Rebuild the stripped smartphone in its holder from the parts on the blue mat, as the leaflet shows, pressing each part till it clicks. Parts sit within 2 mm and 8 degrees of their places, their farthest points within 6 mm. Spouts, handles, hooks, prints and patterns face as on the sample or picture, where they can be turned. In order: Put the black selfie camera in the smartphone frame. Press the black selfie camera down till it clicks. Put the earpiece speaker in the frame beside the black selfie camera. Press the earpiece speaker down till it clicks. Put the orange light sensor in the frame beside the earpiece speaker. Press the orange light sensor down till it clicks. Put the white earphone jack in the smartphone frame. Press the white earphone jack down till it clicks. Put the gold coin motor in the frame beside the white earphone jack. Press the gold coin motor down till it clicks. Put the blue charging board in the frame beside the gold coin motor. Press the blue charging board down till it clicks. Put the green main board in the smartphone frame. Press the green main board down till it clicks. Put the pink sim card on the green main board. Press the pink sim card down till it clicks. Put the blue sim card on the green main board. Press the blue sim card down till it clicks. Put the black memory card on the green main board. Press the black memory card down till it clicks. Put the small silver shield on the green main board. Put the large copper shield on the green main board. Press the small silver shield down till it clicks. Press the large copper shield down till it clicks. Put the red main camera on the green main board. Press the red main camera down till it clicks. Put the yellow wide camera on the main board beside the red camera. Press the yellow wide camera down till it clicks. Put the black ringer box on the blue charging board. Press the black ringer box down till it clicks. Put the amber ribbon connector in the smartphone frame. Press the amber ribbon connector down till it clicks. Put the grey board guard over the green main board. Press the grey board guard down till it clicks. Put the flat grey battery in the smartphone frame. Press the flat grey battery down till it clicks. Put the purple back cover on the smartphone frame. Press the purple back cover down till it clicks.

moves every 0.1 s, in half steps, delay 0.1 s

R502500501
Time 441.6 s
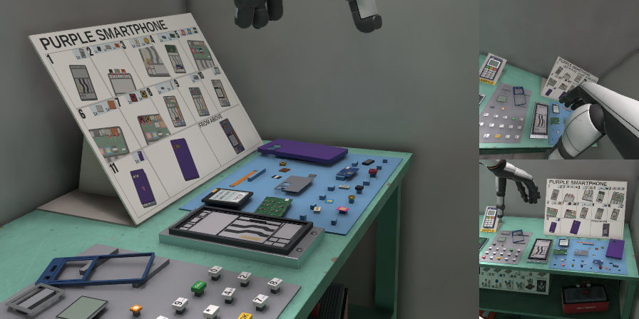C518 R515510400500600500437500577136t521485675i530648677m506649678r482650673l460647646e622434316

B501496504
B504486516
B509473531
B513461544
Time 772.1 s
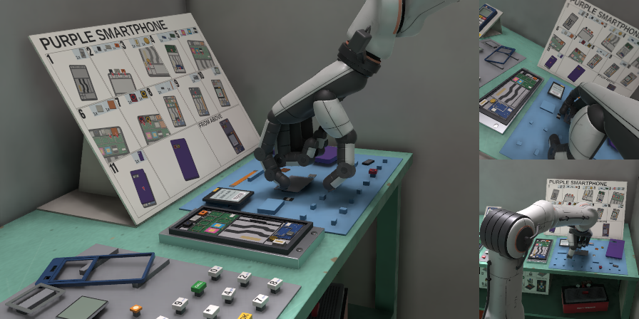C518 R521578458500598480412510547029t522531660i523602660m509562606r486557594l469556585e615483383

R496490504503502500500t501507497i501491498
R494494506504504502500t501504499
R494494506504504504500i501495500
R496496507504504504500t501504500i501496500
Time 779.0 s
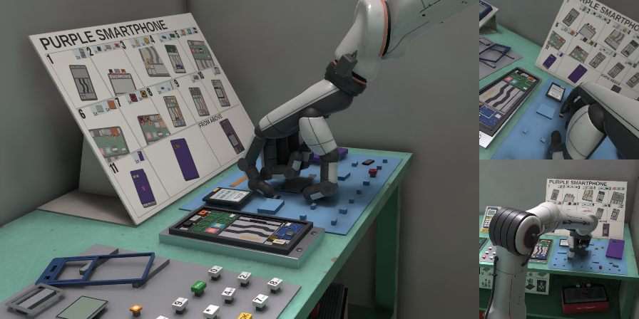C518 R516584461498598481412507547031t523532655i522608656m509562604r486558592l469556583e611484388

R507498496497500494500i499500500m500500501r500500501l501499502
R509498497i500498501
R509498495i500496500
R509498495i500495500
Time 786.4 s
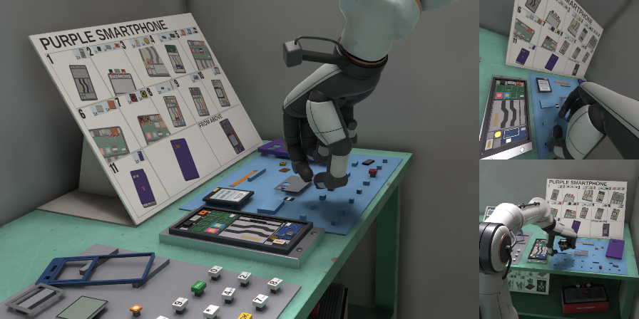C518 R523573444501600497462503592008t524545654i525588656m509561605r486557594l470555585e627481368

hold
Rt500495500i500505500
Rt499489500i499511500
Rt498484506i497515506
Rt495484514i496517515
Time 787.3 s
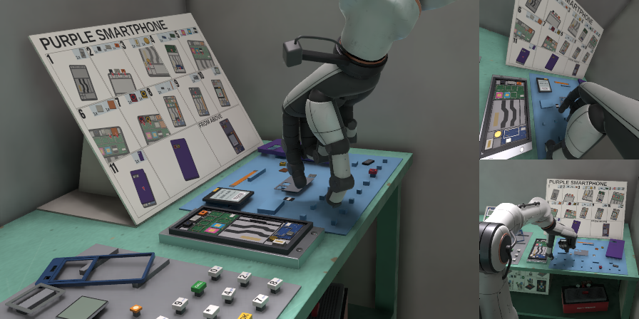C518 R523573444501600497461503592055t522514676i522618677m509561605r486557594l470555585e627481369

Rt502483501i500519501
Rt501481500i500513501
R500504497t500480499i501516498
R497520497t498487499i500511498
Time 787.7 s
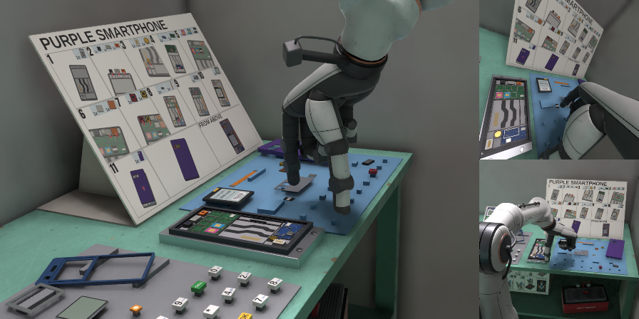C518 R523573443501600497461503592089t523490676i521641678m509561605r486557594l470555585e627481369

R494530497t498494499
R496528498
R500518500
R501512499i500501500
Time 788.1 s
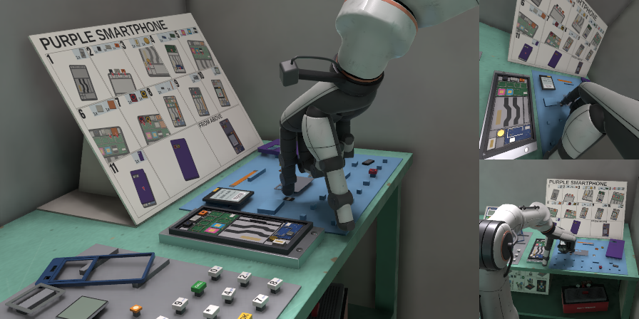C518 R522579443502600497461504592099t521484675i521647677m509561605r486557594l470555585e625481370

R501506499
hold
hold
hold
hold
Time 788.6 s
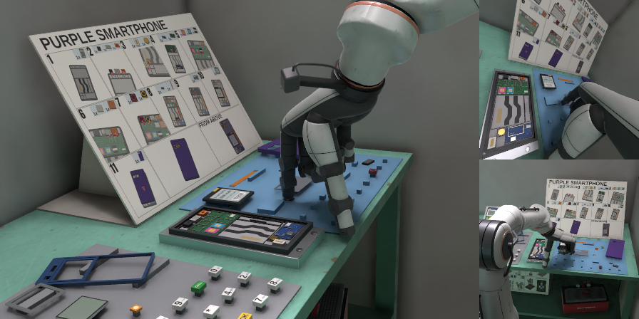C518 R522580443501600497461503592099t521484675i521649676m509561605r486557594l470555585e625481370

hold
R497500497
R493500496
R493500496
R494500497
R497496497i501499500
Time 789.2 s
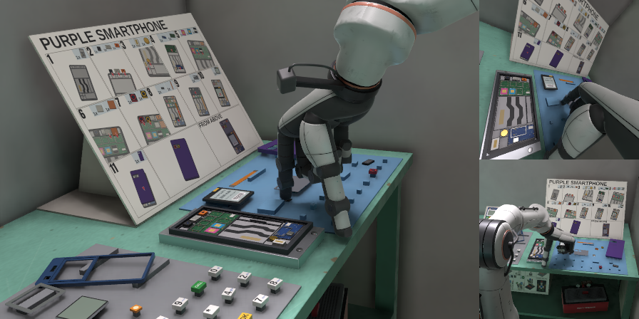C518 R521580442501600497461503592099t521484675i521649676m509561605r486557594l470555585e624481370

R499492499
R500480500
R501468501i500501500
R503470500
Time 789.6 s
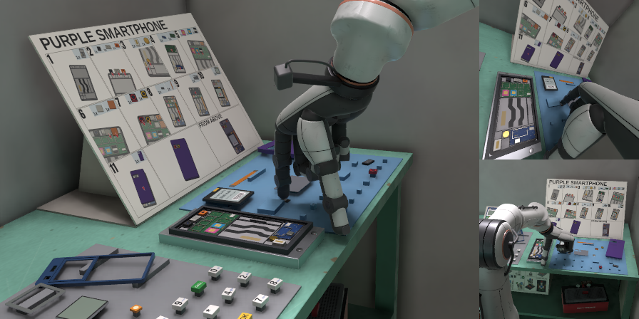C518 R520578442501600497461503592099t521484675i522648676m509561605r486557594l470555585e624481370

R500480500
hold
hold
hold
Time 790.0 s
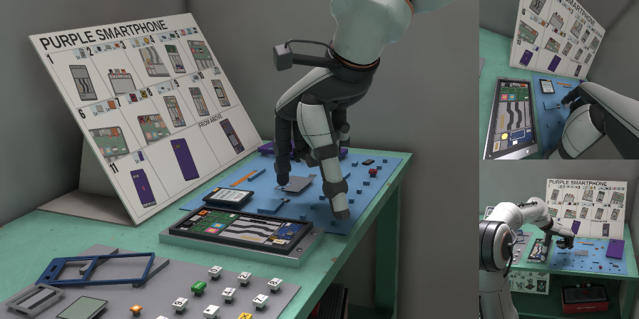C518 R520573442501600497461503592099t521484675i522649676m509561605r486557594l470555585e625481369

R503498500t500504501i499496501
hold
hold
hold
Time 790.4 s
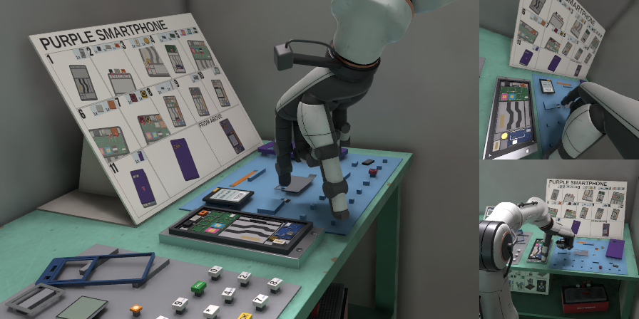C518 R521573442501600497461503592093t521488676i521645677m509561605r486557594l470555585e626481369

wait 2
R500498506500498500500t500507500i500491501
R498496510t500513500i500486501
R498496513499496501500t500513500i500487500
R500496511500494503500t500512500i500489500
R498498513500494503500t500513500i500488500
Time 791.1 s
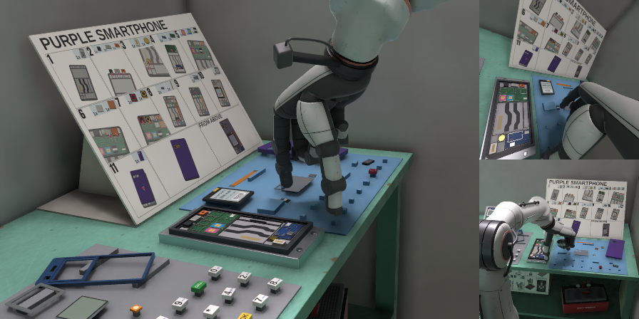C518 R520573444501600496459504591073t522502676i521630678m509561605r486557594l470555585e625481370

R498498513500492503500t500514500i500487500
R498498513498492504500t500512500i500488500
R498498513498492504500t500509498i500488491
R498498513500492503500t500509492i501488484
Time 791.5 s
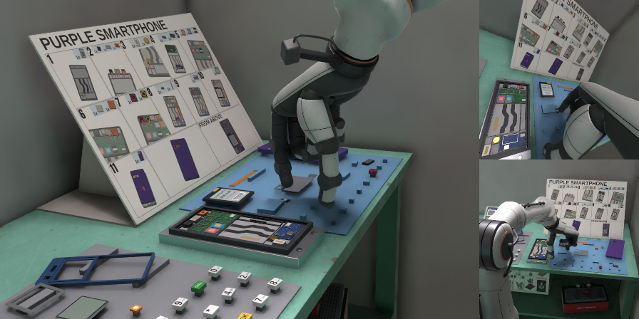C518 R519573447499600496454503588050t522517677i521615678m509561605r486557594l470555585e624481370

R497498511500494503500t500510485i502489480
R498498513500494503500t500507486i502490487
R498500513500492503500i502490494
R497500511498492504500t501506492i501490499
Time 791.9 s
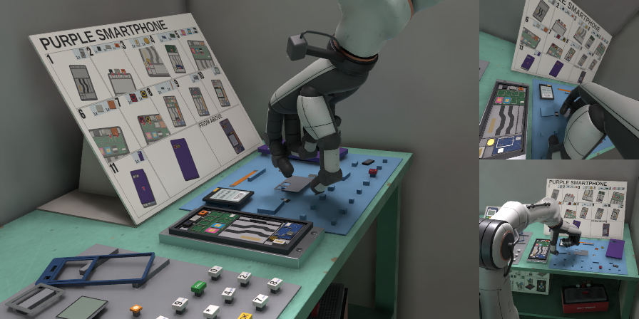C518 R519573450498600495449503586030t522529662i523599657m509561605r486557594l470555585e624481371

R497500511498492504500t502511494i501489500
R498498513500492503500t502511495i500495500
R498498513500494503500t502508498i501495500
R498498513500494503500t501504500
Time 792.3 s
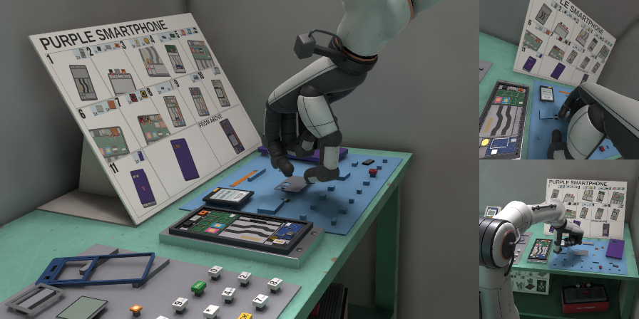C518 R518573452496600495444503583015t523538655i525589657m509561605r486557594l470555585e623481371

R498498513500492503500t500508500
R498500513498492504500t500502498i501494497m500501499r500500499l501500499
R498500513498492504500t500499500i500499500m500501501r500499500l501500500
R497500511500492503500t500502500r500499500
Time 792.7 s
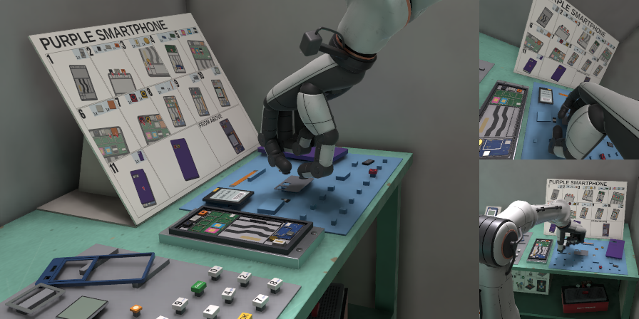C518 R517573455494600493438502579006t524545654i526584656m509562604r486557594l470555584e621481373

R497500511501494504500t501507498i501495498m500500499r500500498l500500499
R498502513501494504500t500502500i499501500m500500501r500501500l500500501
R500502511500492503500t500501500i499501500
R500502511500492503500t500499502m500500501r500500501l500500501
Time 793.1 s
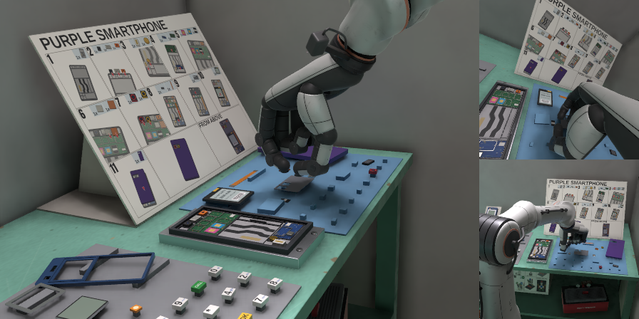C518 R516573458493600494434500575003t525548653i526583656m509562605r486557593l470555584e620481374

R498502513500494503500
R497504511498492504500
R497506511498492504500
R498506510501494504500
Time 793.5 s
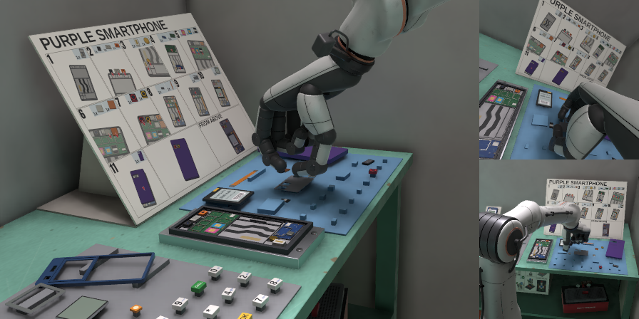C518 R515574460491599492430499571005t525548655i525585656m509562606r486557594l470555585e619481376

R498506507501494504500
R500508506500494503500
R500510506
R501510504500498500500
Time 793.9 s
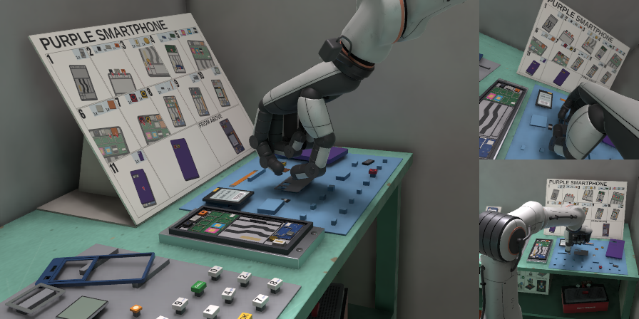C518 R515576462489599492426497568005t525548655i525585656m509562606r486557594l469555585e618482378

R501508501
hold
R501502499
hold
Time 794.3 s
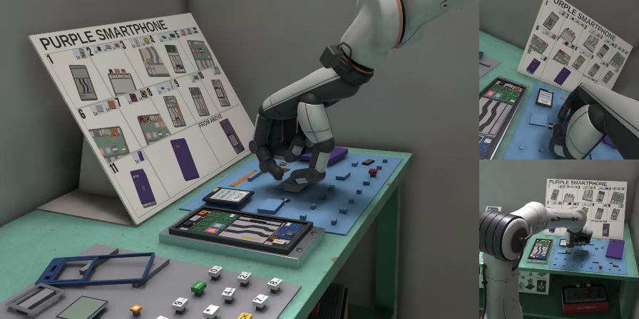C518 R514578463490599492426498567005t525548655i525585656m509562606r486557594l469555585e617482379

hold
hold
R499506496
R495516491
R495526491
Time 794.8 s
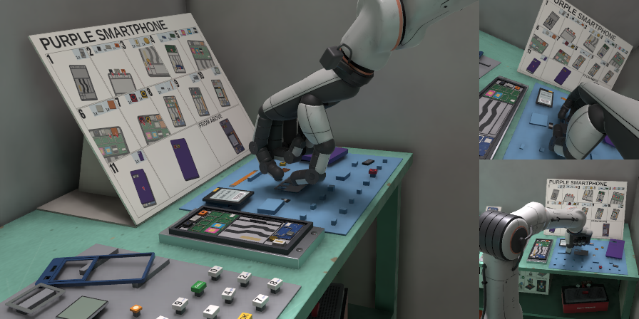C518 R514579462489599492426497567005t525548655i525585656m509562606r486557594l469555585e617482379

R496528493
R499524496
R501518499
R501510499
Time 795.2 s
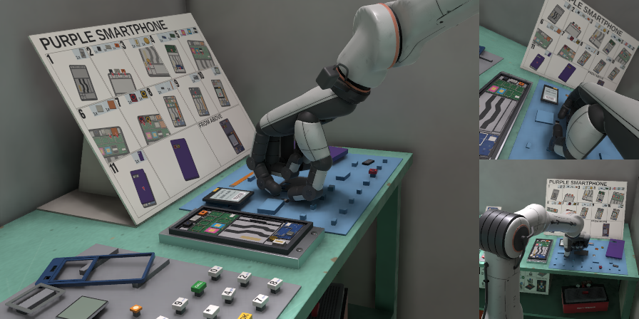C518 R513585461490599492426498567005t525548655i525585656m509562606r486557594l470555585e615482380

hold
Rt499500500i500501500m499500500
hold
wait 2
R501502499
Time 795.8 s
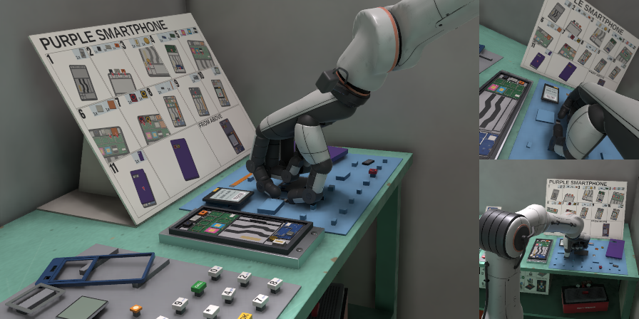C518 R513585461490599492426498567005t524548654i526586657m508562606r486557594l470555585e615482381

Rt499499501i500500501
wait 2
Rt500505500i501495499
hold
Ri501495500
Rt500499500i499499500m501500500
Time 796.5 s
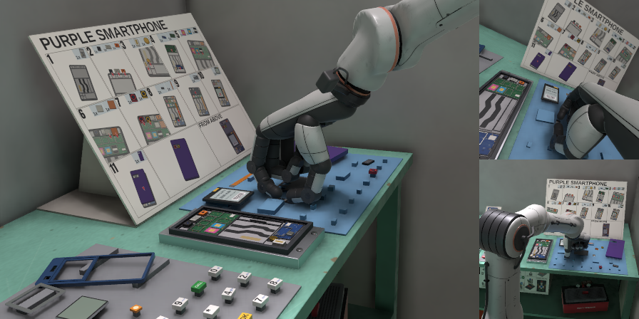C518 R513585461490599492426498567000t524551655i526583657m508562605r486557594l469555585e615482380

Rt500500499i499498499m501500498r500500499l501500498
Rm501500496r500501496l501501497
Rt500501500i500498499m500500496r500500496l501500496
Rm500500496r500501496l500501497
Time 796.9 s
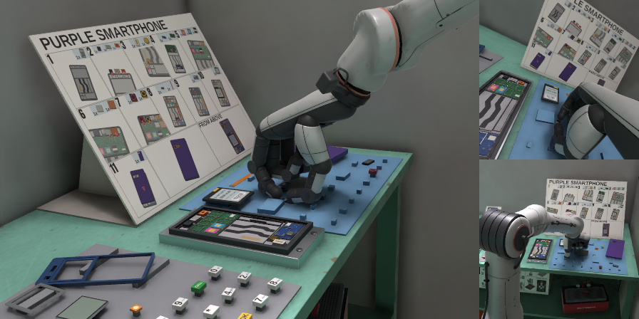C518 R513585461490599492426498567000t524551654i526582657m509562603r486557591l470556583e615482380

hold
Rm500500498r500501498l500501498
Rt500501500i500499500
R500498500m500500499
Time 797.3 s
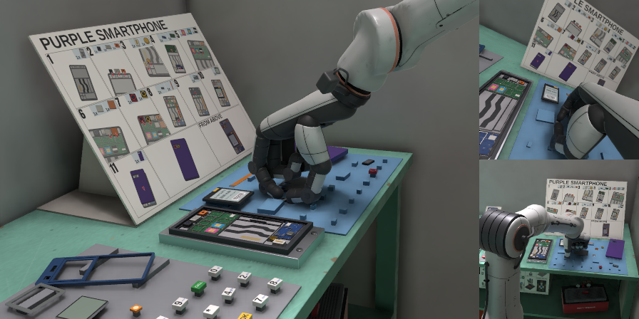C518 R513586461490599492426498567000t524552654i526580656m509562599r486558588l470557580e615482380

R500492500
R501486501499496501500
R501482501497488503500
R503484503497480503500t500502500i500499500
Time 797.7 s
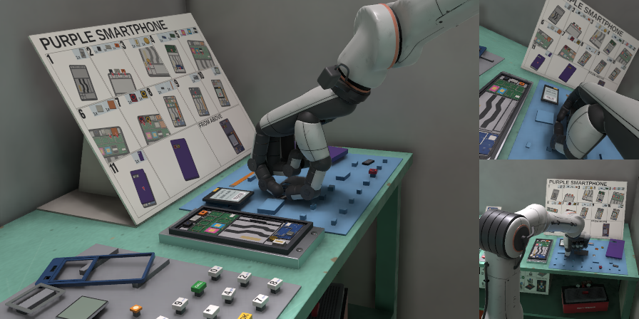C518 R513584461489599491424498565000t524552654i526580656m509562599r486558588l470557579e615482380

R501490504494476503500
R500492506494476503500
R501492507496478504500i500498499
R503494506497486503500
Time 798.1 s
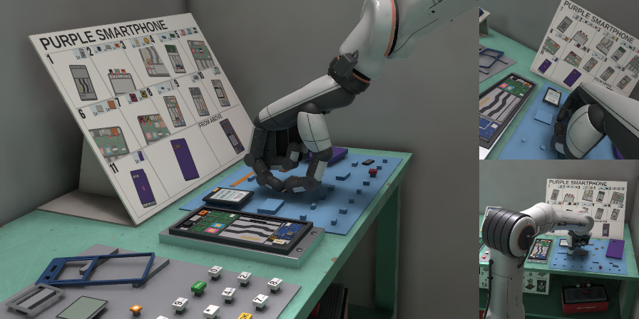C518 R513582462490599486414498551000t524553655i526580657m509562599r486558588l470557579e613483384

hold
R503498500499500501500
hold
hold
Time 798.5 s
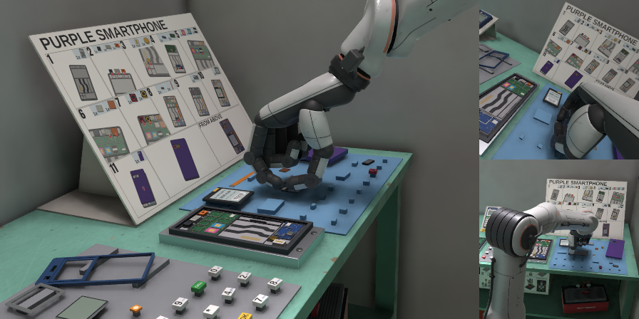C518 R513581462489598485412498547000t524553655i526580657m509562599r486558588l470557579e613483386

hold
R501502499t501503498i501496498
R503508500m500500501r499500501l501499501
R503514500t501504498
R501516499
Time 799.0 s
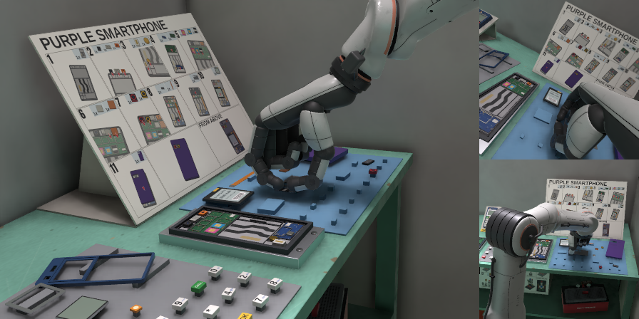C518 R514583462489598485412498547000t524552654i526580657m509562599r486558588l470556580e612484386

R501512499l500500501
R501508499m500500501
hold
Rt500503499i500497499
